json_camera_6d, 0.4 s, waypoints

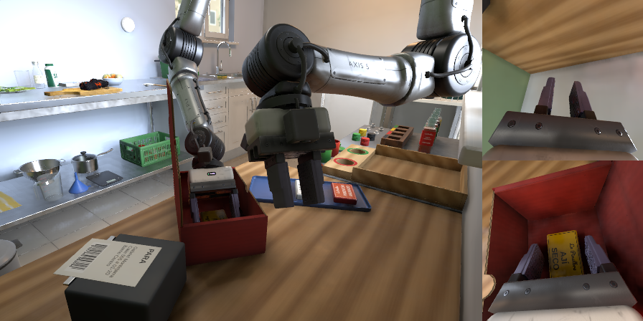R -51 116 575, 19 87 -46, -96 7 -25, 70. L 68 43 337, 12 98 -17, 96 -8 26, 28. Camera 346, 3 -93 -36
{"right": {"position": [-0.051, 0.116, 0.575], "rotation": [0.187, -0.490, -0.851, -0.965, 0.073, -0.253], "gripper": 0.070}, "left": {"position": [0.068, 0.043, 0.337], "rotation": [-0.238, 0.199, 0.951, 0.963, -0.076, 0.257], "gripper": 0.028}}

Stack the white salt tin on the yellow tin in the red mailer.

{"right": {"position": [-0.044, 0.039, 0.552], "rotation": [0.188, -0.491, -0.851, -0.964, 0.073, -0.254], "gripper": 0.070}, "left": {"position": [0.067, 0.043, 0.337], "rotation": [-0.238, 0.199, 0.951, 0.963, -0.076, 0.257], "gripper": 0.028}}
